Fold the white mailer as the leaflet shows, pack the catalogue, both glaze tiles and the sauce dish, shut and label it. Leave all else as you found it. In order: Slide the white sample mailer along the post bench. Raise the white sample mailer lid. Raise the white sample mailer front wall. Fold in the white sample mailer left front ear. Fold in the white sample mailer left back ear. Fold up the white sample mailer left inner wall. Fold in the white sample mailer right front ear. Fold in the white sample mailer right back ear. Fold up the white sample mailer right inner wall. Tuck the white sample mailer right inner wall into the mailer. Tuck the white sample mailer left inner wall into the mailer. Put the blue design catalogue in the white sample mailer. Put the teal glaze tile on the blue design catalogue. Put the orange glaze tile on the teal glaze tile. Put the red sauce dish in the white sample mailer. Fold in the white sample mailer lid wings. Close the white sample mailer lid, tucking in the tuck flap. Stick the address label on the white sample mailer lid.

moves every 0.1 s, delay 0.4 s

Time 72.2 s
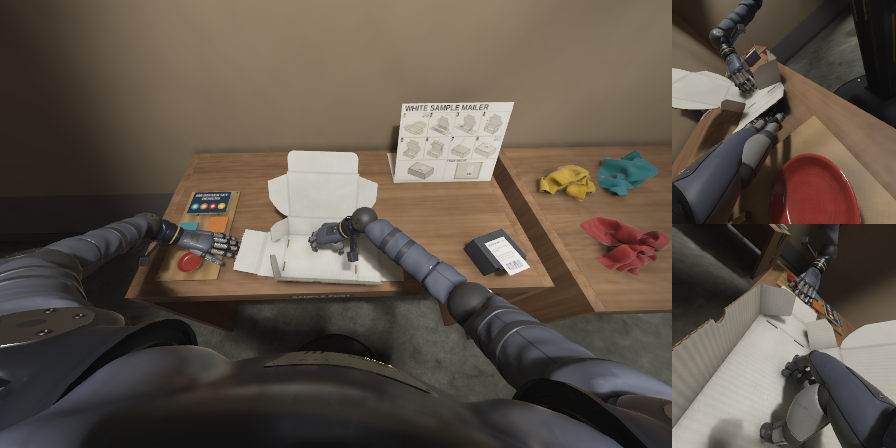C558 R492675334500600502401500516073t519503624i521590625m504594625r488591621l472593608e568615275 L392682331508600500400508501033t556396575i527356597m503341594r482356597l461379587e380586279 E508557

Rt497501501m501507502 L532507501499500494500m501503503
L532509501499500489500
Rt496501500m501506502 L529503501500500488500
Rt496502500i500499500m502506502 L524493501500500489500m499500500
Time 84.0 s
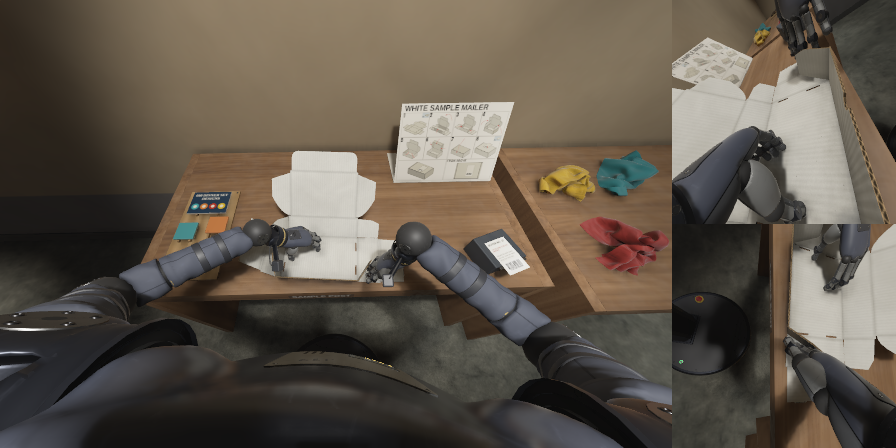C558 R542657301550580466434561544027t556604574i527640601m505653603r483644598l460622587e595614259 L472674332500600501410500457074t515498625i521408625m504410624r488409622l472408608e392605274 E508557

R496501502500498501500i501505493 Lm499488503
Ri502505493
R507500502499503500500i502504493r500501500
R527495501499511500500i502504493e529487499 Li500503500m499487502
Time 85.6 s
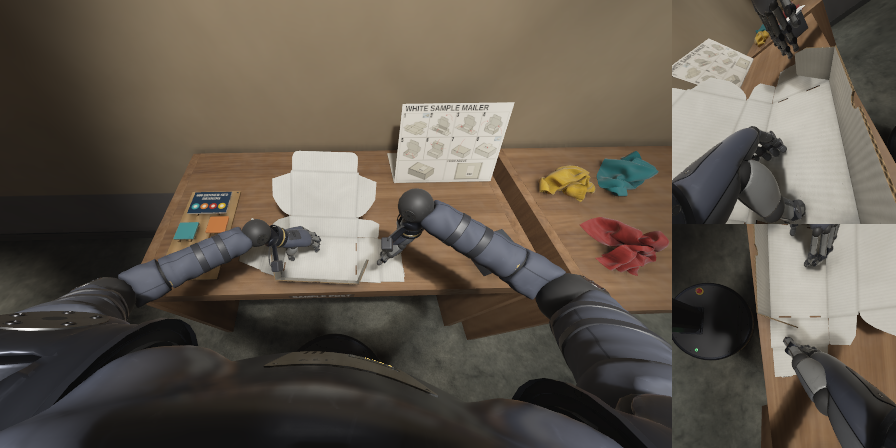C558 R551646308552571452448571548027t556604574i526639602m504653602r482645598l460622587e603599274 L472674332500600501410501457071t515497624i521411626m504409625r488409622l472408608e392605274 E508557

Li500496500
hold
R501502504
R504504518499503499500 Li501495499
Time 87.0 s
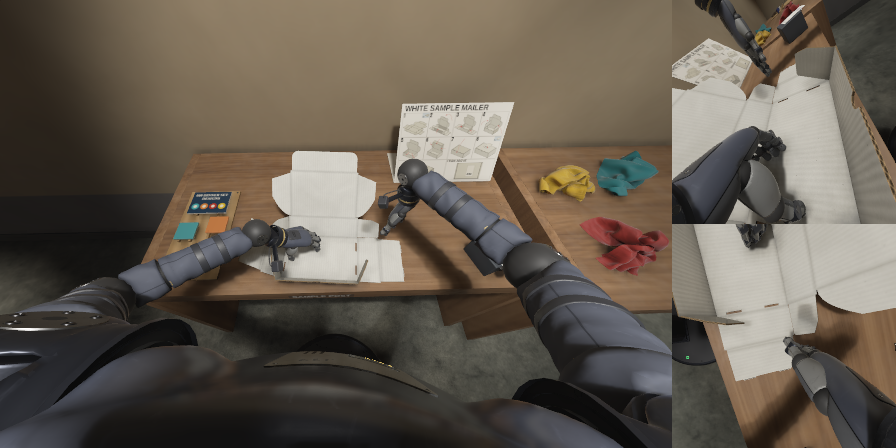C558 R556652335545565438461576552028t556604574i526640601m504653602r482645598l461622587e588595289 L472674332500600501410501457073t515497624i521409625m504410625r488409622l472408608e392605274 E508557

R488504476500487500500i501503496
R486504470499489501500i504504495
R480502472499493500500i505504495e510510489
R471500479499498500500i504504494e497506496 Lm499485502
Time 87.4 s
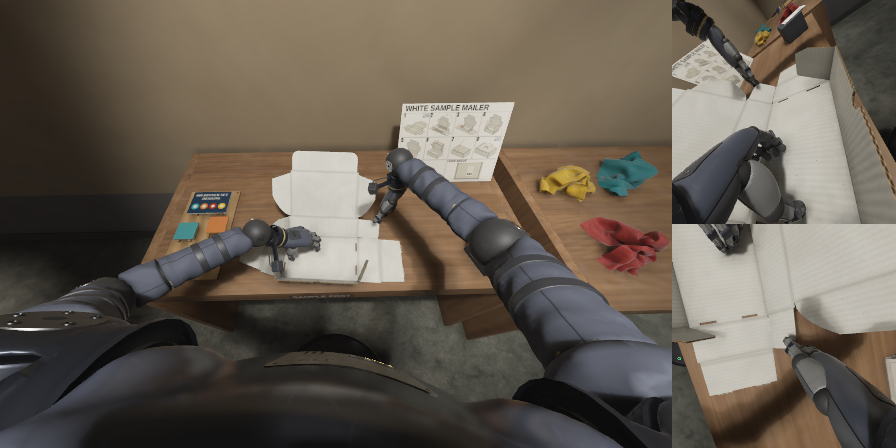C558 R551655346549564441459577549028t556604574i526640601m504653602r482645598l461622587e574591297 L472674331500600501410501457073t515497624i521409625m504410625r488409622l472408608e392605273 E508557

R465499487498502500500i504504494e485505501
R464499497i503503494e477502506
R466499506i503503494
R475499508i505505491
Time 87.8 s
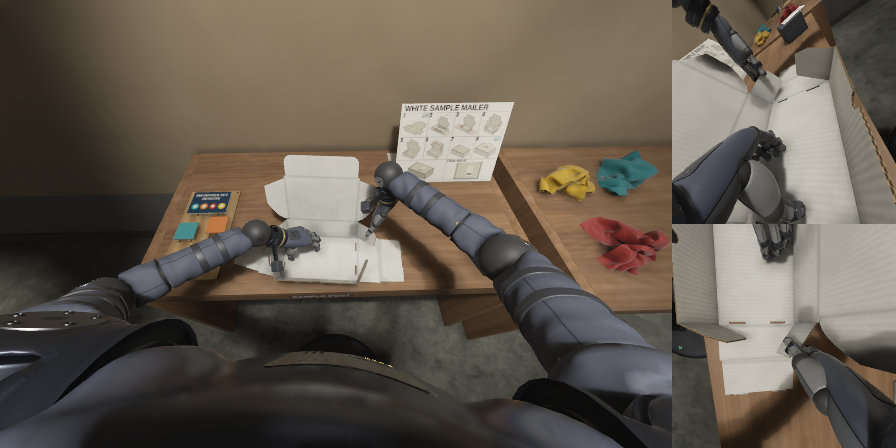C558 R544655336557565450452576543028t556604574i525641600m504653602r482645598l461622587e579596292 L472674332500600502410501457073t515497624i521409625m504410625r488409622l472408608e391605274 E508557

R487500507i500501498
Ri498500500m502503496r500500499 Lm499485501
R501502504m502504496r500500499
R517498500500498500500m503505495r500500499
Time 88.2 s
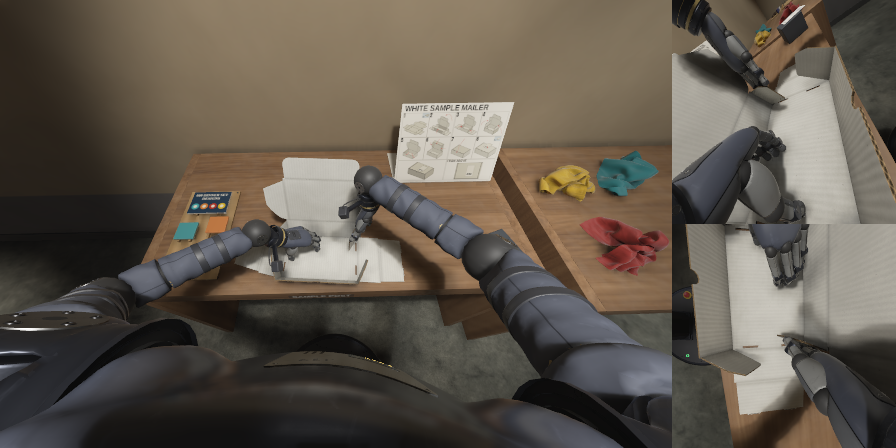C558 R531654332556564447453577544027t556604574i528642599m502651605r482645598l461622587e571597294 L472674332500600502410501457073t515497624i521409625m504410625r488409622l472408608e392605274 E508557

R538493495500495500500i499499501m502505495e541492495
R553488497500490500500m501503496e552486493 Lt500501500
R558485503499486500500m499501498e548484491
R554491500499484500500m499500499
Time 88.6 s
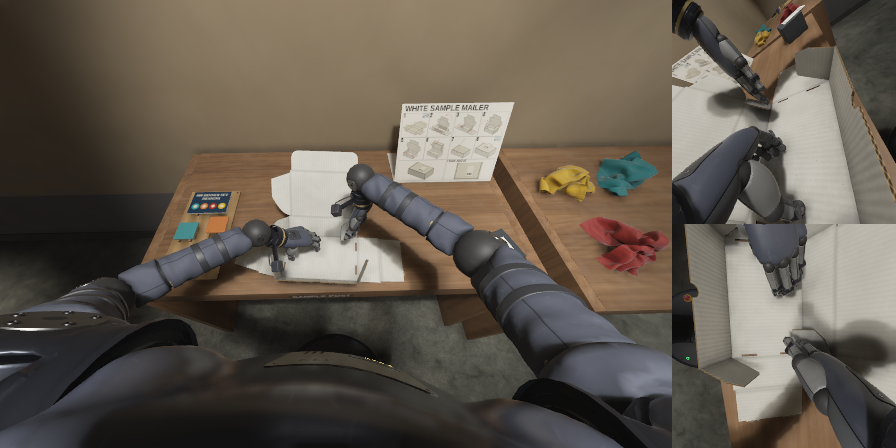C558 R528654333556564448453577543029t556604574i527644596m504651605r482644598l460622587e568596295 L472674332500600502410501457073t515497624i521409625m504409625r488409622l472408608e392605274 E508557

R547502491499483499500m499501499 Lm499485502
R543510483498482498500m499501498
R543511482498481497500 Lt499502501
R542511482499481497500
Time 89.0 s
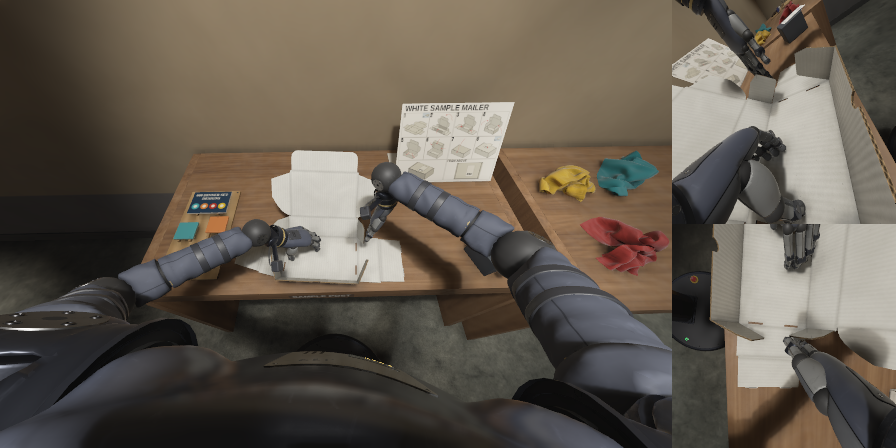C558 R547648331563564456447576537030t556604574i526643597m506655601r482645597l460622587e586592292 L472674332500600501410501457073t515497624i521409625m504409625r488409622l472408608e392605274 E508557

R540511483499482498500m500499501
R528508489499487498500 Lt499504499m499487501
R512504497 Lt500499500i500503501m500497501
R501502502 Lt500494500i500505501m500501500
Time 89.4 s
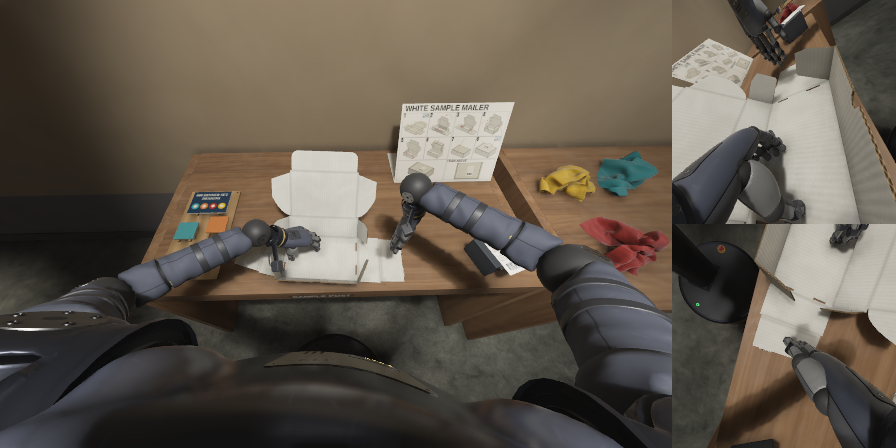C558 R568650325574562474441578521030t556604574i526643597m504654601r482645597l460622587e603590282 L472674332500600501410501457072t515497624i521409625m504409625r488409622l472408608e392605274 E508557

Lt500490500i500506501m500502500
Lt500491500i500504500
Lt500493500i500503500
Lt500494500i500502500m500500501
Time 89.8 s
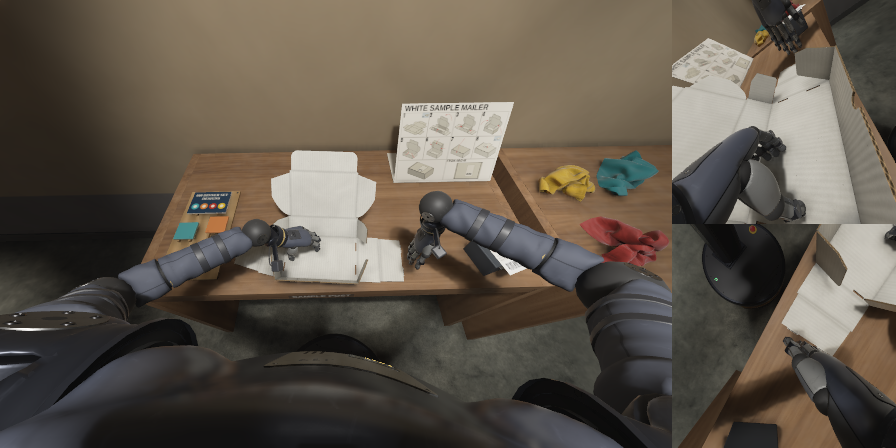C558 R579653320579560488440580509029t556604574i526643597m504653602r482645597l460622587e611588275 L472674332500600501410501457072t515497625i521410625m504410625r488409622l472408608e392605274 E508557

R499501502 Lt500496501i500501501
hold
Lt500497501i500500501m500499501
Lt500497500
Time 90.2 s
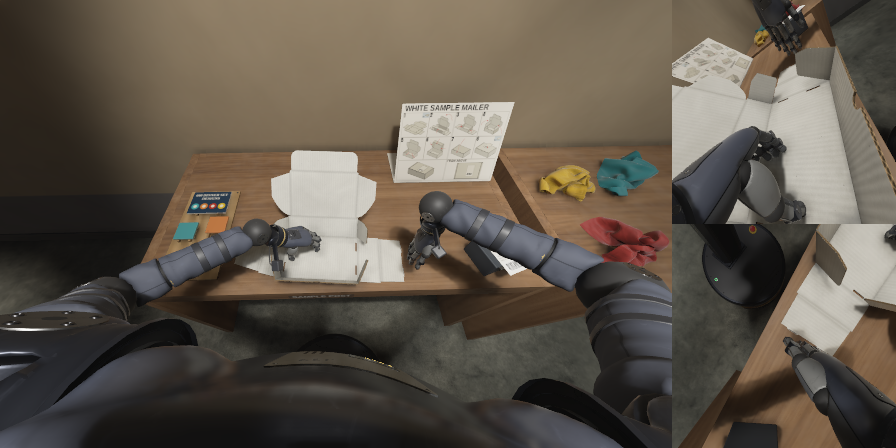C558 R579653320579560488440580509029t556604574i526643597m504653602r482645597l460622587e612588275 L472674332500600501410500457072t515498624i521411625m504411624r488409622l472408608e392605274 E508557

Lt500495500i500501500
R499503503 Lt500492500i500503500m500501500
R499509503499500502500 Lt500493500i500502500
R498515502500500503500 Lt500495500i500501500m500500501
R498518502500500503500 Lt500496501
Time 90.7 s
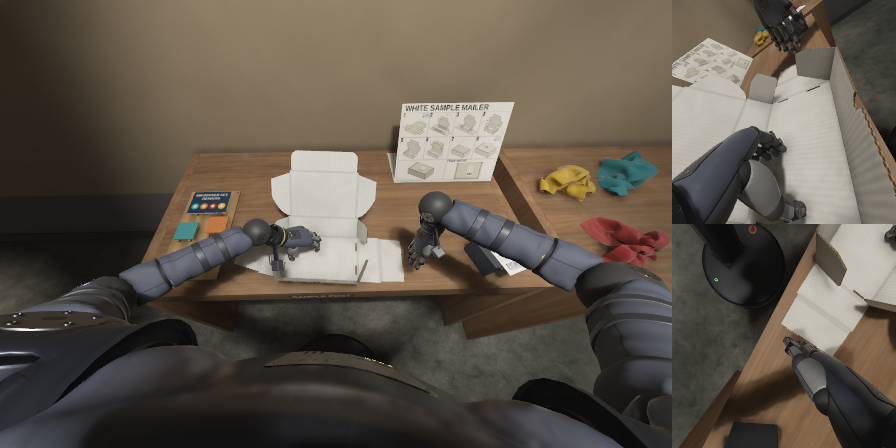C558 R579653320579560488440580509029t556604574i526643597m504653602r482645597l460622587e612588274 L472674332500600501410501457072t515498625i521411626m504411625r488409622l472408608e392605274 E508557

R498517503500500504500 Lt500497501
R496512503500500505500 Li500500501m500499501
R495508503501500505500 Lt500498500
R494508503500500505500
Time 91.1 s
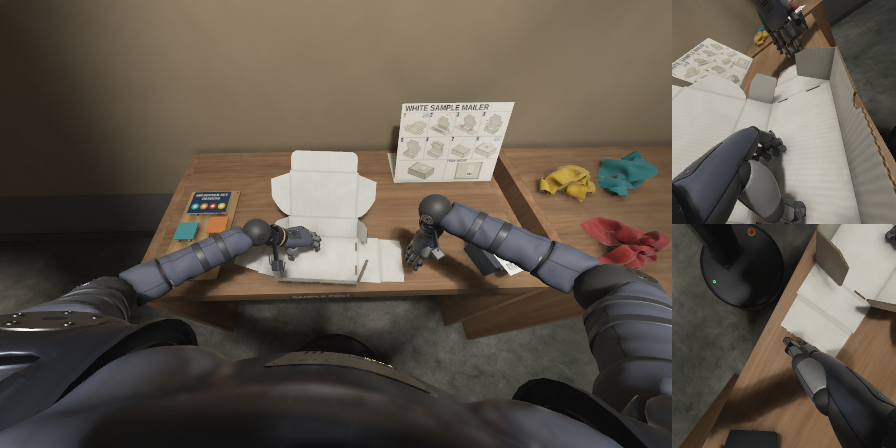C558 R579657320577562488438578510029t556604574i526643597m504653602r482645597l460622587e611589274 L472674332500600501410501457073t515498624i521411625m504411624r488409622l472408608e392605274 E508557

R496510502500500508500 Lt500497500
R506517500501500516500m499505495 Lt500498500
R513524499503500524500m499506494
R515528498503500528500m499510490
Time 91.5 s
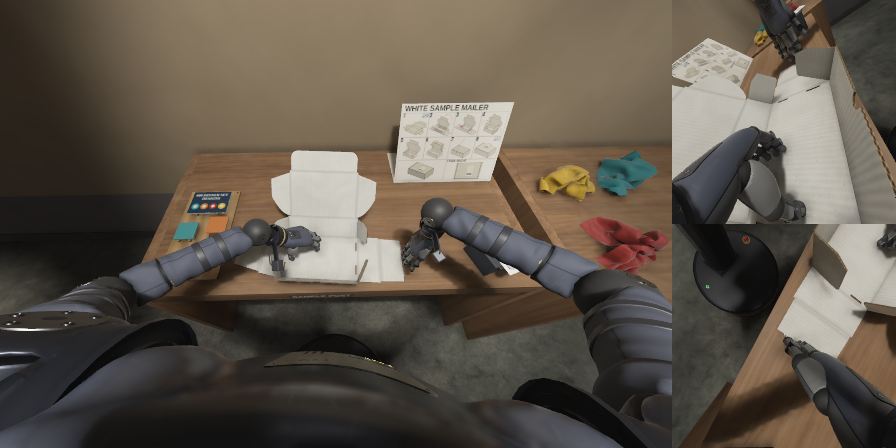C558 R577661321572569489432573511027t556604574i526643597m505649606r482645597l460622587e611590273 L472674332500600501410501457072t515498624i521410626m504410625r488409622l472408608e392605274 E508557

R513530499503500528500m499511488
R509531500503500528500m500511487 Lt500499501
R504530501504500527500m499511487l500501498
R499527502504500526500l499502497 Li501499500
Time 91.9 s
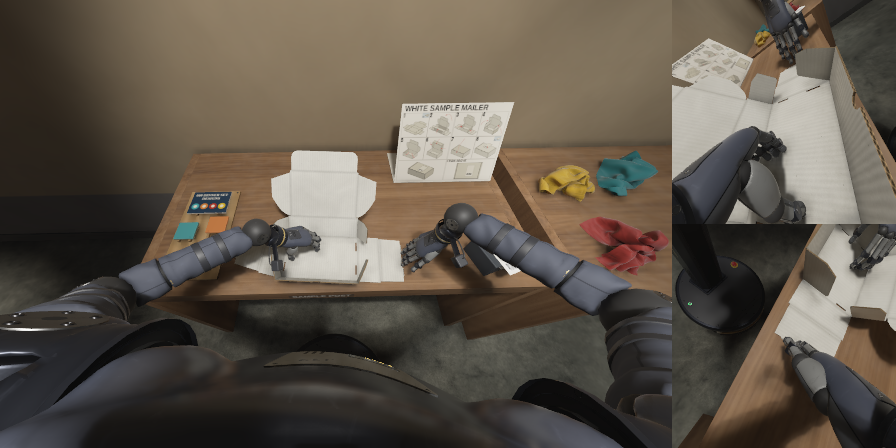C558 R579667320549587492414550513026t556604574i526643597m504646609r482645597l460622586e617590264 L472674332501600501410501457072t515498624i520410626m504410625r488409622l472408608e392605274 E508557

R495521503503500523500m499510488 Lt500498500
R493510504502500513500m500505493 Lt500493500i500501500m500500501
R493500504501500504500e499500502 Li500502500
Rm501500499 Lt500494500i500501500
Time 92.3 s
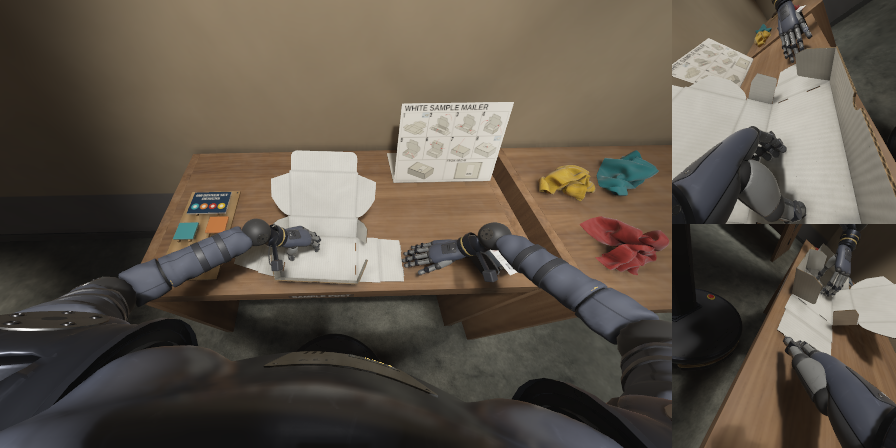C558 R583679319509600498402509516028t556604574i526643597m504652604r482645597l461622587e620593253 L472674332500600501410501457072t515498625i520411626m504411625r488409622l472408608e391605274 E508557

R499500502500500500500m501499501 Lt500496500
Lt500497500m500500501
Rm501501498 Li500500501m500499501
R495500502m501500499 Lt500497501
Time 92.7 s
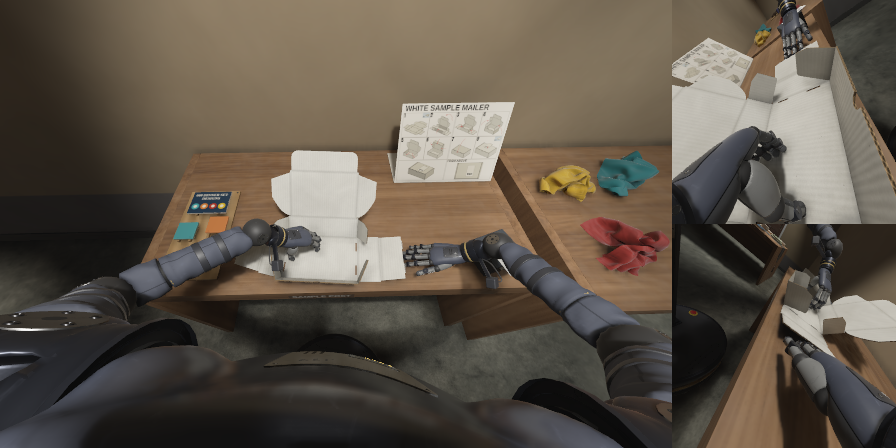C558 R580682320491600501402491515032t556604574i526643597m503659594r482645597l460622587e617598252 L472674332500600501410501457072t515498624i521411625m504411625r488409622l472408608e392605274 E508557

R484500503499500499500m501500500 Lt500498501
R473501503499500498500 Li500499500
R468501503m501499502
R468503503500500501500 Lt500497500
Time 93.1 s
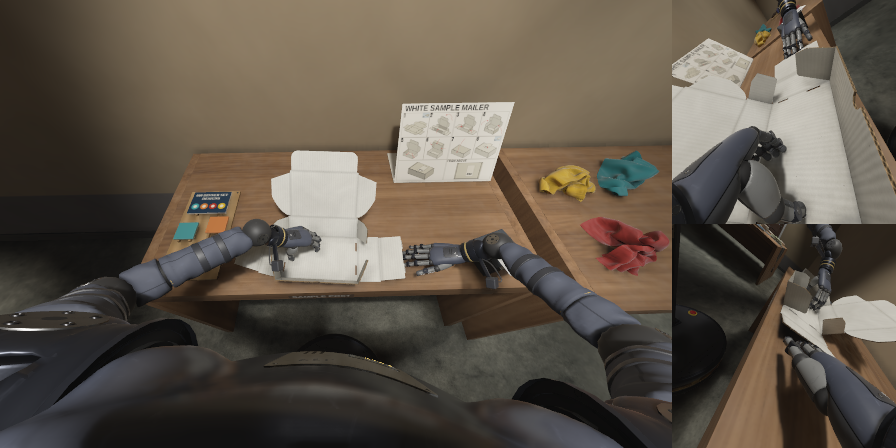C558 R579682320491600501402491516031t556604574i526643597m504658596r482645597l460622587e617598252 L472674332501600501410501457073t515498624i521411625m504411625r488409622l472408608e392605274 E508557

R468507503501500506500m500498503 Li501500500
R469508504502499511500m500497503l500502497
R473501504502500513500m500497504
R477491504501500511500 Lt500498500
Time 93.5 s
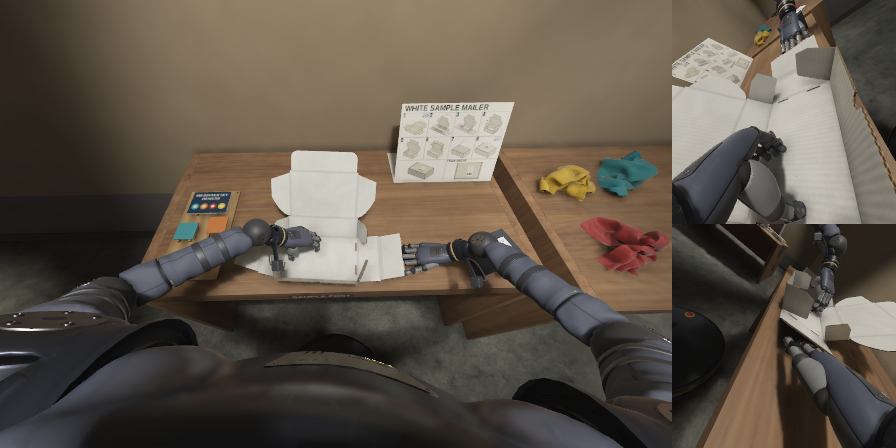C558 R568682320493600500401493516031t556604574i526643597m505656598r482645597l460622587e616599253 L472674332500600501410501457072t515498625i521411625m504411625r488409622l472408608e392605274 E508557

R478484503501500506500 Li500499500
R477482503m500501499e504495502
R477484503m500501499
R478489503
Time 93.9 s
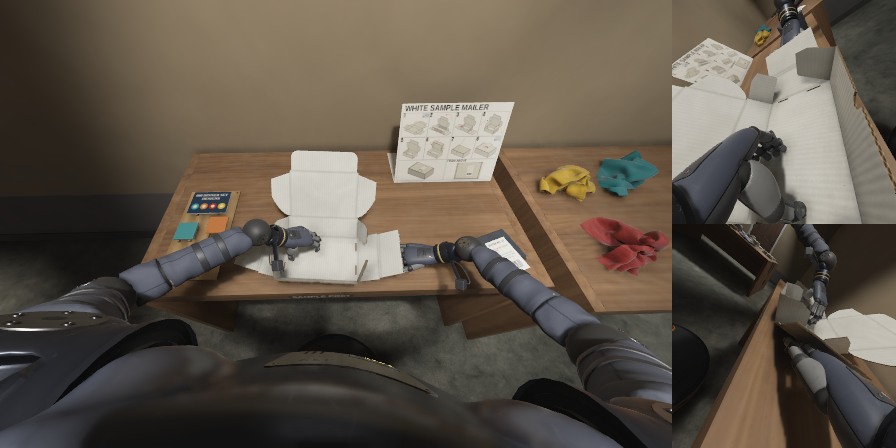C558 R556683321478597503404478515028t556604574i526643597m505651604r482645597l460622587e610605253 L472674332500600501410501457073t515499624i521411625m504411625r488409622l472408608e392605274 E508557

R486495502m500504495
Rm500506494
Rm500506493
R507500501500501501500m500506493
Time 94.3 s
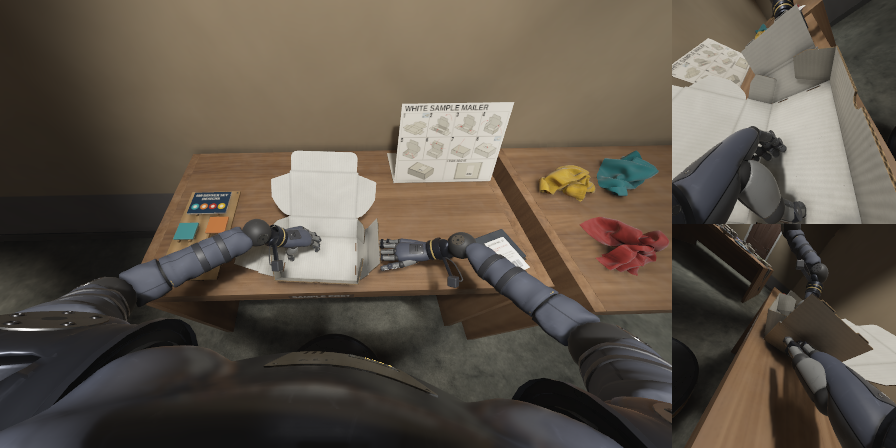C558 R547676321475597504404475515026t556604574i526643597m504647609r482645597l460622587e611604254 L472675332500600501410501457073t515499624i521411625m504411624r488409622l472408608e392605274 E508557

R527497495500504501500m500506493
R546493489500507501500m500507491
R553488484499510500500m501505493
R551482482499512499500m501502497e532470466
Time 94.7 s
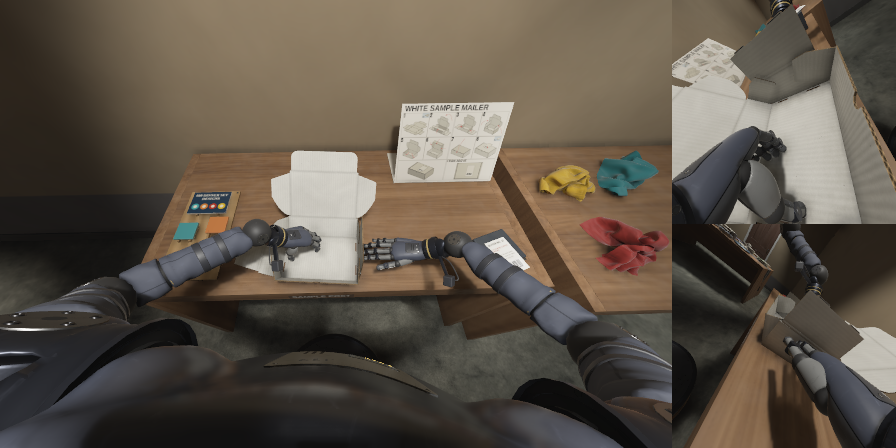C558 R544675321474597504405474515027t556604574i526643597m504650606r482645597l460622587e610604254 L472675332500600501410501457073t515499624i521411625m504411624r488409622l472408608e392605274 E508557

R546475481498514496500m500498503
R538467481497515493500
R521458482495515490500m500497504
R508452482493515488500
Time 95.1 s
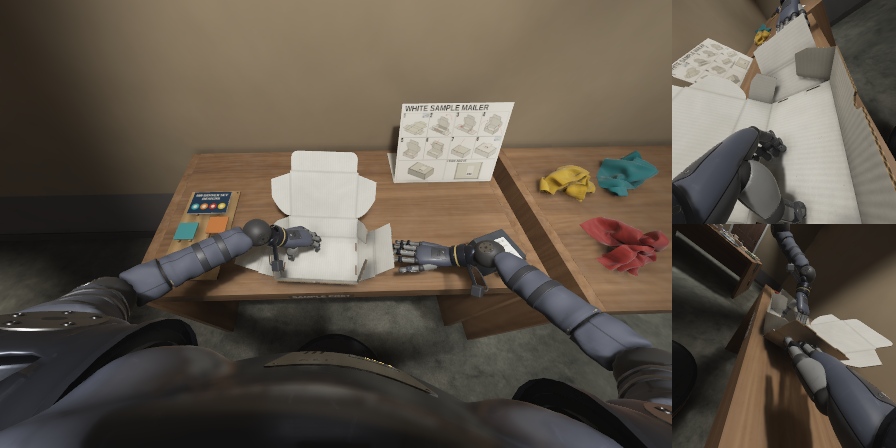C558 R563670315474596507407474526031t556604574i526643597m504657597r482645597l460622587e619599244 L472675332500600501410501457073t515498624i521411625m504411624r488409622l472408608e392605274 E508557

R501463487494511491500
R499484495497505496500
R499498501
hold
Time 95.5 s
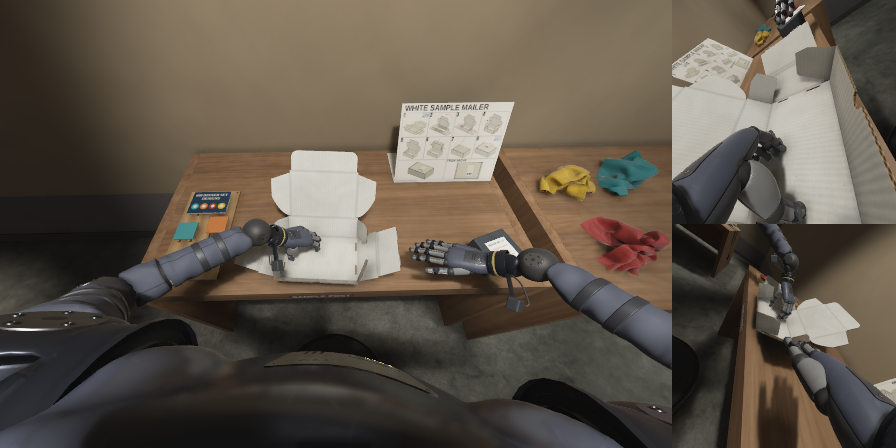C558 R577654306488599507413486547029t556604574i526643597m504654601r482645597l460622587e632578231 L472674332500600501410501457073t515498624i521411625m504411624r488409622l472408608e392605274 E508557

Rl500501498
Rt504497502i500498502
Rt519479513i498490511m500492507r500497503
Rt520450532i497479519m499479517r502489510l501499501
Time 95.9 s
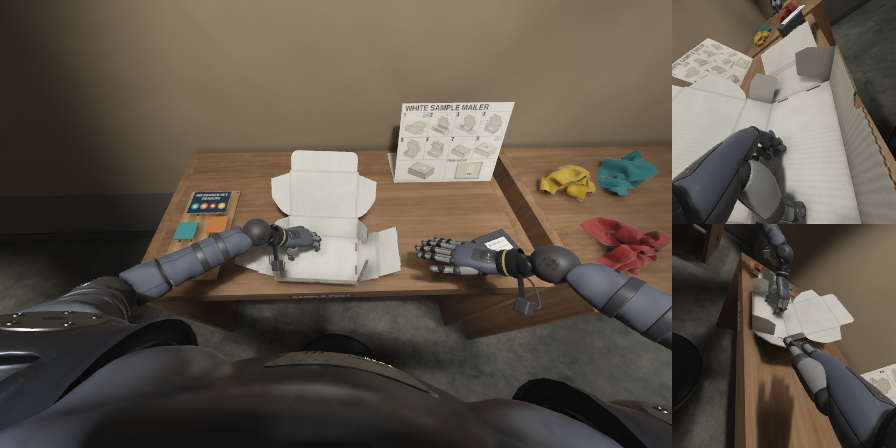C558 R578647303494600504416493554029t556604574i526643597m505653602r482645597l460622587e636567228 L472674332500600501410501457073t515498624i521410625m504411624r488409622l472408608e392605274 E508557

Rt496423544i496471521m499469518r504477519l506492508
Rt452410537i497478514m499469514r504470519l509488511
Rt442431519i498483509m500477508r503477513l509488510
Rt458462502m500485503r502485506l505494505
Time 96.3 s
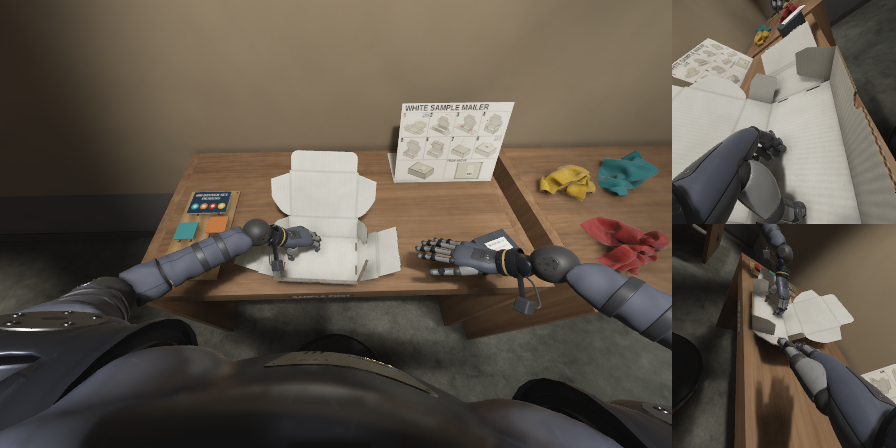C558 R578647303494600504416493554035t568592582i525637604m505648607r483643599l461621588e636568228 L472674332500600501410501457073t515498624i521410625m504411624r488409622l472408608e392605274 E508557

Rt482484497r501493502l502496503
Rt493499499m500495500r500496501
R493503504498506499500t497506501i500492501m500490501r500490500l501493504
R484505508497515498500t498508501i500489501m500487501r500488500l501491505
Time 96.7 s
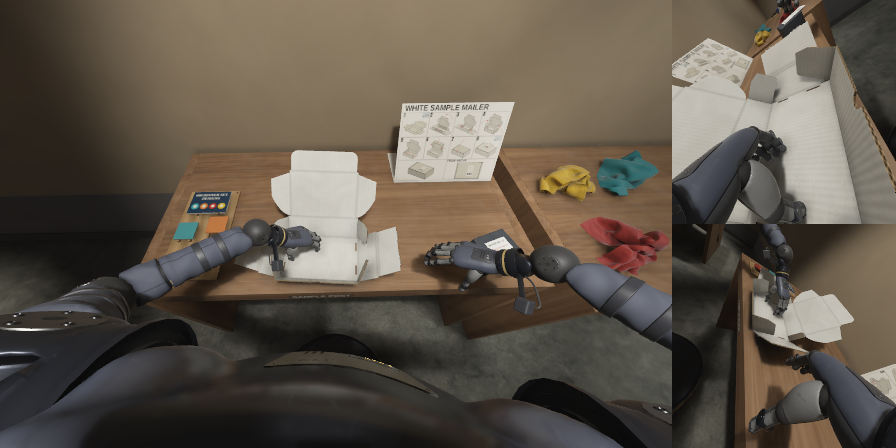C558 R578647303494600504416493554096t527497626i522609623m504612625r487612620l471607600e636568228 L472674332500600501410501457073t515498624i521411625m504411624r488409622l472408608e392605274 E508557

R477506510497520497500t499506500i500492500m500490500r500490500
R474511511498523498500t500504500i500500499e490530502
R474523509500525499500t500503500i500500499e482547494
R473529506502525501500t500506501m500498500r500499500e475554487
